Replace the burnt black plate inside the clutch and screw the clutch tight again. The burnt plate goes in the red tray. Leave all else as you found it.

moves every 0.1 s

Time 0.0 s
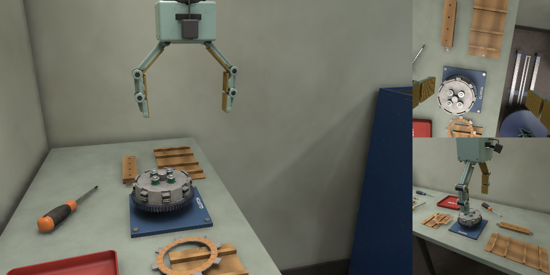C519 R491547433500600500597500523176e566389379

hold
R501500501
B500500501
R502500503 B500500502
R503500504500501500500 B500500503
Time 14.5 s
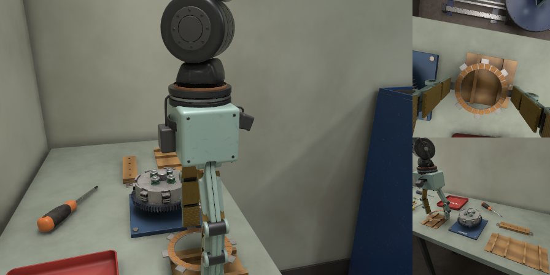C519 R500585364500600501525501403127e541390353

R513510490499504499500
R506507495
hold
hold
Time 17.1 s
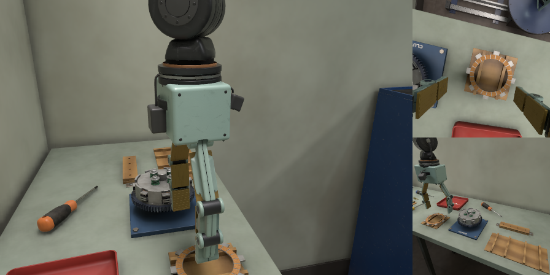C519 R494577367500600500535500406138e545386352

R455497522500482500460
R452501523500482500460
R451502524501482500460
R452501524501482501460
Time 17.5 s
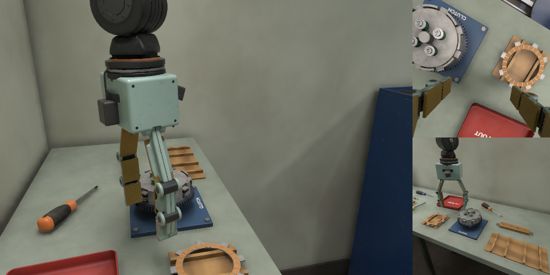C519 R474576377502600500559498419118e538394356

R451501523501482502460
R452501523501481503460
R452501523501481503474
R452501524501481502500
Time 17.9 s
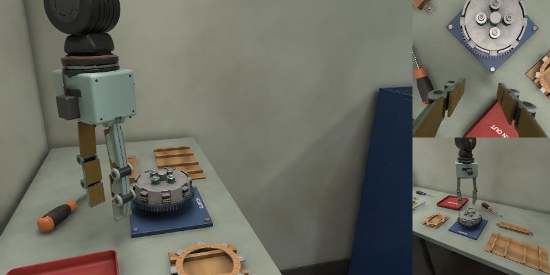C519 R453576387502600499579498439071e529404361

R451501524501482502500
R451501523501482502500
R452501523501482503500
R457502521501484503500
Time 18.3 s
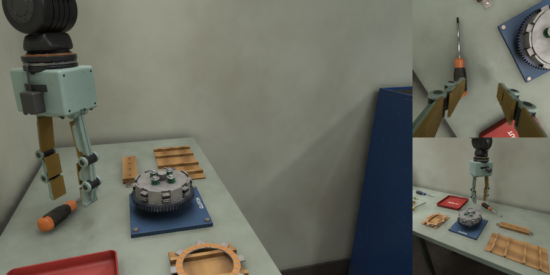C519 R433576397502600499593498463071e520418366

R464502518501486503500
R475502512501490502500
R485501507501494502500
R493500503
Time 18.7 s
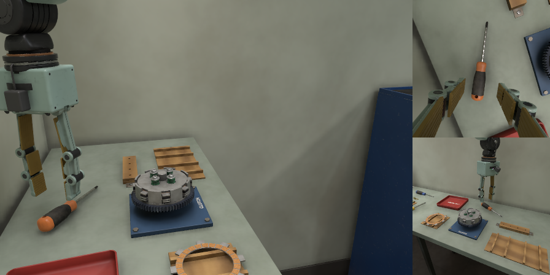C519 R423576402501600500597499475071e515427369

R497500501
hold
hold
R500504500500500501488
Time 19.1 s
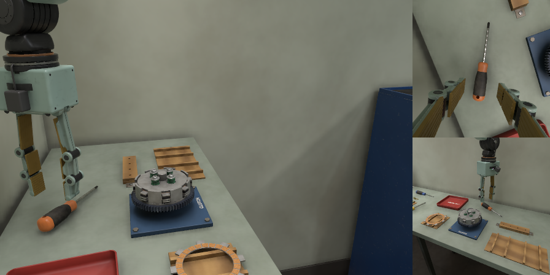C519 R423577402500600500597500475071e515426369

R500509500
R500517500
R500522500
R499526500
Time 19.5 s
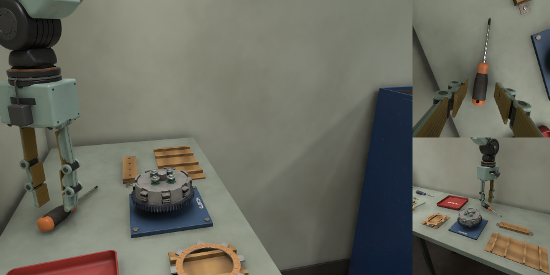C519 R423584402500600500597500475059e514430370

R499525500
R500518500
R500512500
hold
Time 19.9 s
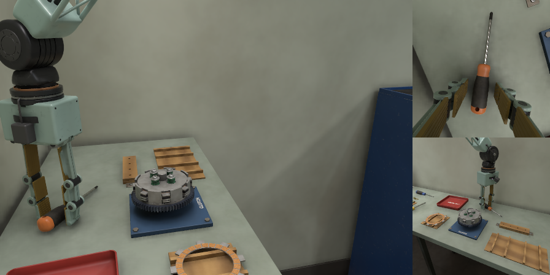C519 R423592402500600500597500475059e511435371

hold
hold
R500500500500500500468
hold
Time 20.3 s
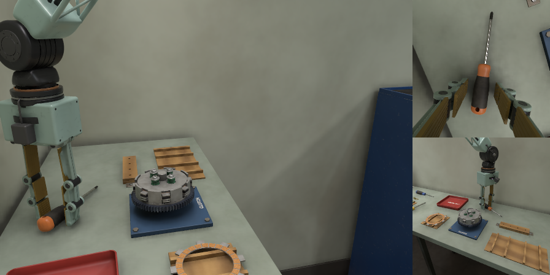C519 R423592402500600500597500475059e511435370

hold
hold
hold
hold
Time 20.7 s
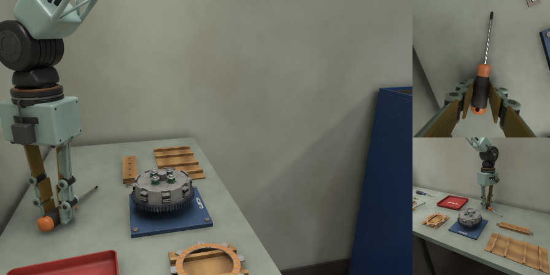C519 R423592402500600500597500475032e511435370

hold
R500500500500500500491
hold
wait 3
R500494500
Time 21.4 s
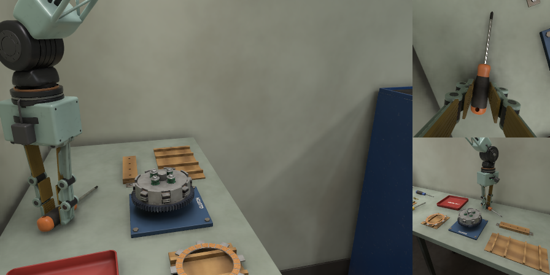C519 R423592402500600500597500475032e511435371

R500486500
R501473500
R501463499
R505454495498503500500
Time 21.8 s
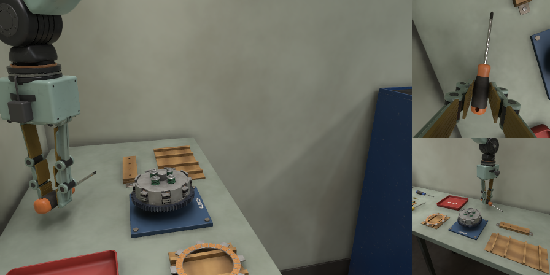C519 R423579401499600500597501475032e515428369

R509450490495506500500
R512448487492510502500
R514448485489514503500
R516450485487516504500
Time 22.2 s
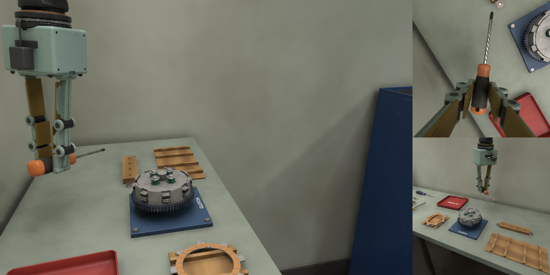C519 R428557395493599490591502458032e526412368

R515455485486517505500
R514465485485517506500
R515476485486517507500
R514488485487516508500
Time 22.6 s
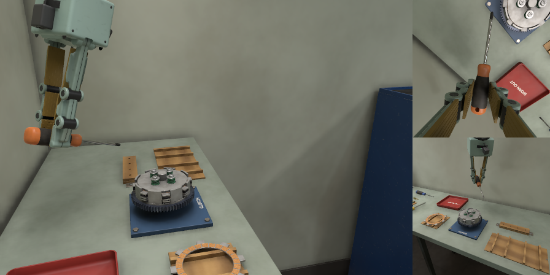C519 R435543389478594475577502437032e540397370

R514496484488516508500
R512501487489516508500
R510503490491514508500
R506510496494510506500
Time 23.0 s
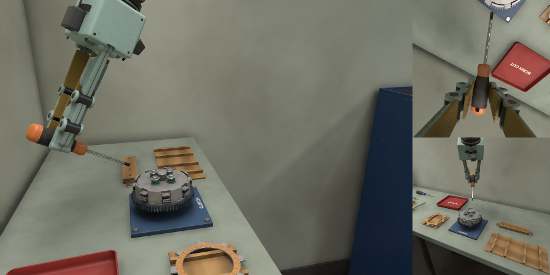C519 R439544383460587470561501421032e549389371

R503519500497506503500
R500528501498503501500
R500531500
R500524500
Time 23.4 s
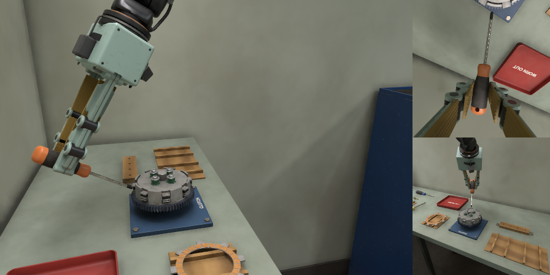C519 R439555383457585469558500419032e545393374

R501516500
R501506500
R500502500
hold
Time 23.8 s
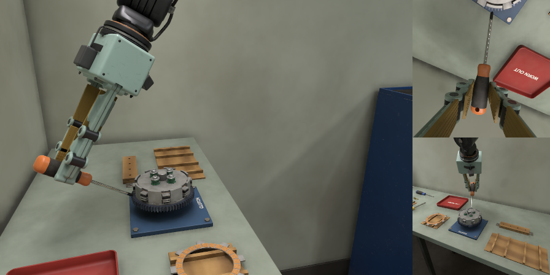C519 R439558383457585469558500419032e543395375

hold
R504496502501500498500
R508491505503500496500
R514484510505500493500
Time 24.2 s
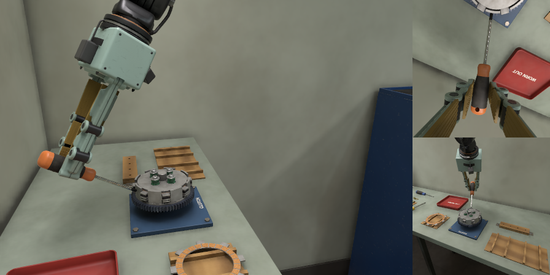C519 R442555385460587471558500419032e545394374

R518480513507500491500
R521478515508500489500
R520478514509500488500
R520481515509499487500
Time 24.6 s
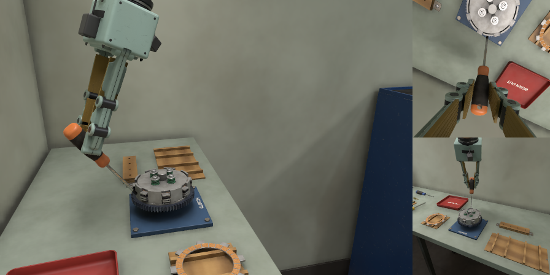C519 R450546391472594481558500419031e551387370

R521483516509500487500
R522486517509500487504
R523488516509500487500
R523492516509500487500
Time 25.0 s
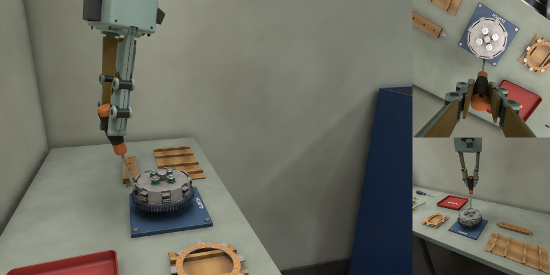C519 R460540398488599492558500419031e553383366

R521494515509500488500
R516497512507500491500
R511498508505500493500
R505499504
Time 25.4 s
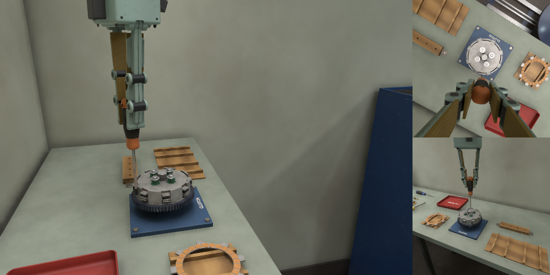C519 R466539402498600499558500419032e553383365

R501500501502500497500
hold
hold
R501489501501500499490
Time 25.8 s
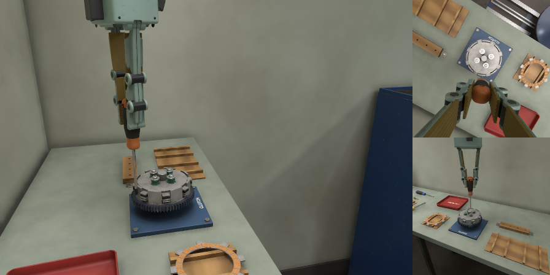C519 R466539402500600500558500419031e552384364

R501477501
R501470499500503500500
R501474500500507500500
R508485503500512500500
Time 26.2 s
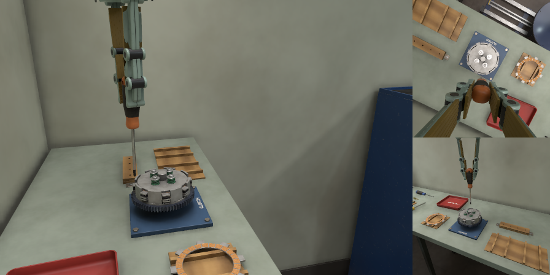C519 R467528402500600501552501415031e557379362

R516495506500516500500
R521500507500518500500
R522500507499519500500
R521499506500519499500
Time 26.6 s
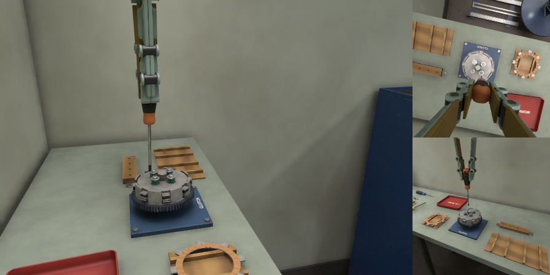C519 R476527405499600500527500404031e563376363

R521500507500518499500
R521500507500514499500
R520500507500510499500
R512499503500505499500
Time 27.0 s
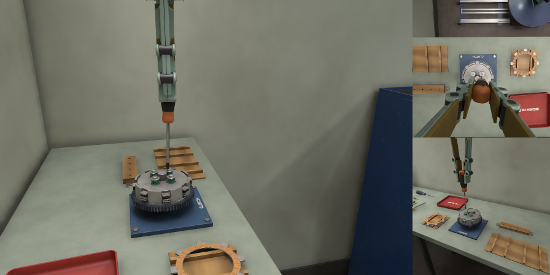C519 R484527408500600500508500400031e568373364

R504501501
R500505500
R499509500
hold
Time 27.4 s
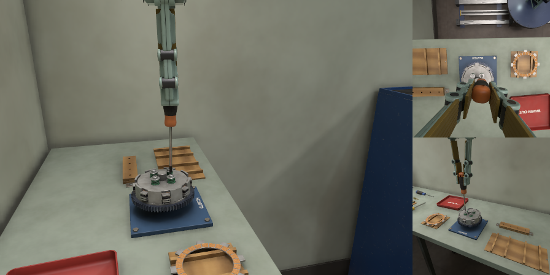C519 R484529408501600500508500400031e567373364

hold
hold
hold
hold
R501501500
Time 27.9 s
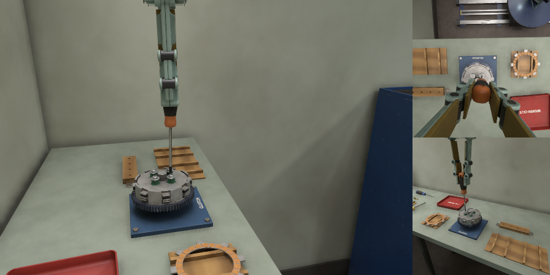C519 R484530408501600500508500400031e567373364

R502502500
R502503500
R501504500
R500505500
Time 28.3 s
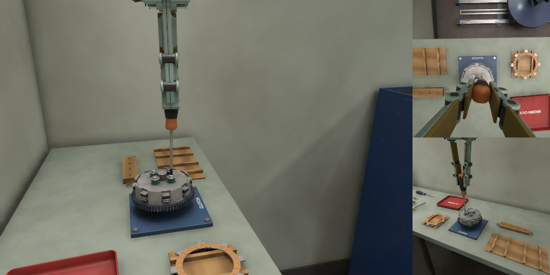C519 R485531408500600500508500400031e567374365

R501505500500500500500
R501505500
hold
hold
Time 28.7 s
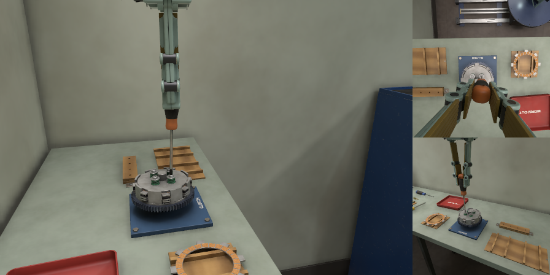C519 R485531408500600500508500400031e567373365

R499504500500486499500
R499504500500471500500
R499503500500466500500
R498503500500465500500
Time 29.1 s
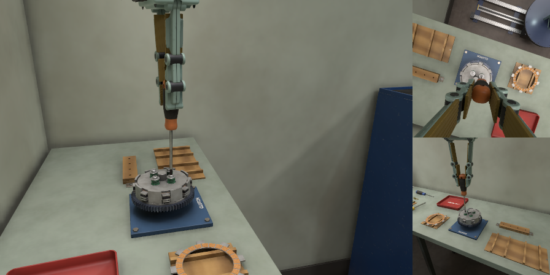C519 R484531408500600500545500411031e567374365

R498503500500464500500
R498503500500464500500
R499503499500465500500
R498503499500465500500
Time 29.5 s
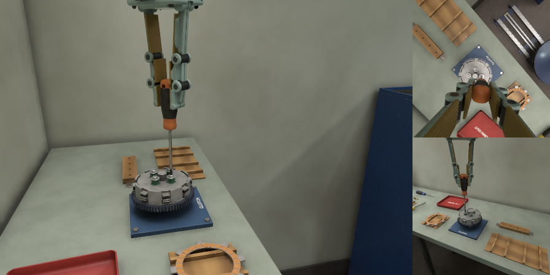C519 R484531408500600501584500446031e566374365

R498503499499465500500
R499503499499465500500
R499503498499465500500
R500503497499465500500
